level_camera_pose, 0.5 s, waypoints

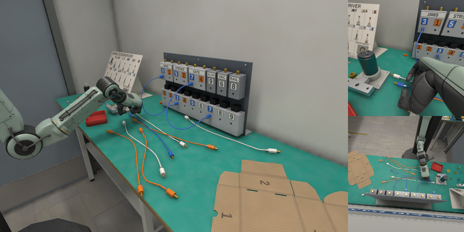R -253 406 977, -28 87 41, 80 -2 60, 14, tips 22 33 129, 23 80 131, 8 53 90, -13 48 80. Base. Camera 1194, -2 41 91, 100 5 0
R437602494472587541580498560014t500500500i500500500m500500500r500500500 B500500500

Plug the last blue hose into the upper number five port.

R440603499470585543582500557014
